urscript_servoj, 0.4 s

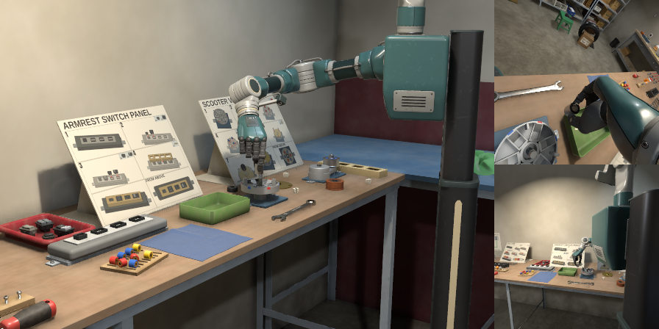R joints 78 18 -89 90 106 -62 -50, 440 133 127, -1 -1 -100, -43 90 -1, 8, tips 15 31 124, 16 63 125, 6 44 64, -10 41 57, -21 41 52. Torso joints 732. Base. Camera 8 1908 515, 25 -95 -21, -97 -25 0
servoj([1.3562, 0.3097, -1.5499, 1.5723, 1.8500, -1.0884, -0.8757])
rq_move(234)
set_thumb([0.015, 0.031, 0.124])
set_index([0.016, 0.063, 0.125])
set_middle([0.006, 0.044, 0.064])
set_ring([-0.010, 0.041, 0.057])
set_little([-0.021, 0.041, 0.052])
set_torso([0.732])
set_base([0.000, 0.000, 0.0000])

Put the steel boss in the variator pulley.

servoj([1.3448, 0.4534, -1.5189, 1.5675, 1.9681, -1.2634, -1.1939])
rq_move(255)
set_thumb([0.016, 0.038, 0.122])
set_index([0.017, 0.055, 0.123])
set_middle([0.006, 0.044, 0.063])
set_ring([-0.010, 0.044, 0.055])
set_little([-0.022, 0.042, 0.051])
set_base([0.000, 0.000, 0.0001])
